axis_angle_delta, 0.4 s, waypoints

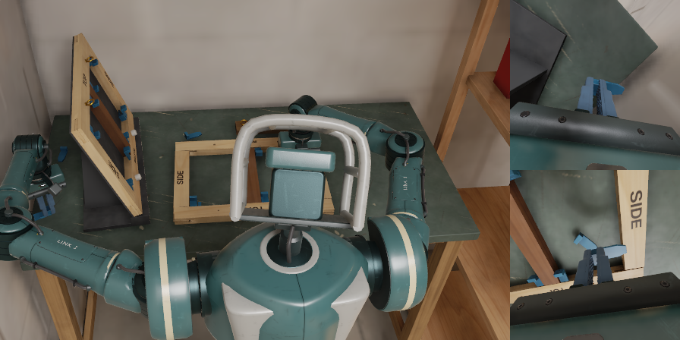R 576 -166 72, 0 0 -100, -7 -100 0, 8. L 502 507 74, 1 0 -100, -38 93 0, 8. Base. Camera -575 194 1149, 72 -15 -67, -17 -98 4

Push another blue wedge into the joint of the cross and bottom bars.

right position: 0.0 0.0 0.0; gripper: 0.0
left position: 0.0 -0.1 0.0; rotation: 0.44 0.90 0.03 0.1; gripper: 0.0
base: -6.1 -1.0 1.2
